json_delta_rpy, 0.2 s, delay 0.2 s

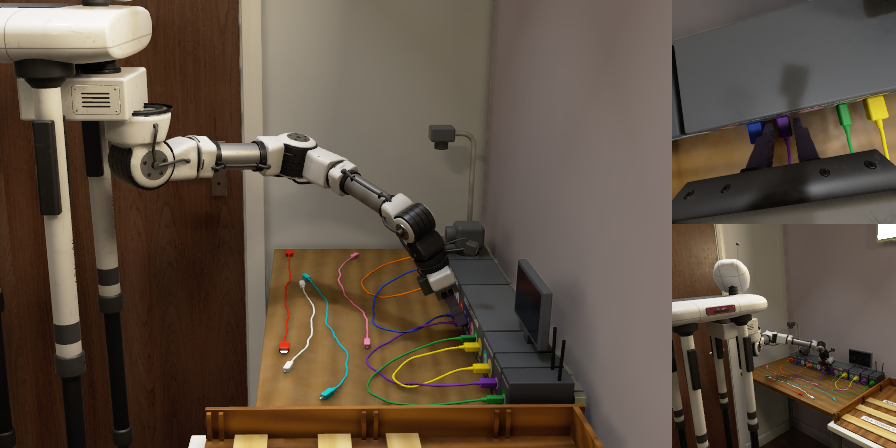R 886 -56 54, 44 0 -90, 1 -100 1, 26. Base. Camera 590 -1668 728, 2 96 -28, 100 -2 1

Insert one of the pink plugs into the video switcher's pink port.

{"arm": {"position": {"x": -15.8, "y": -2.7, "z": 9.7}, "rotation": {"roll": -0.2, "pitch": 0.7, "yaw": -7.0}, "grip": 0.21}, "base": {"forward": -0.3, "left": 0.0, "turn_left": 0.0}}
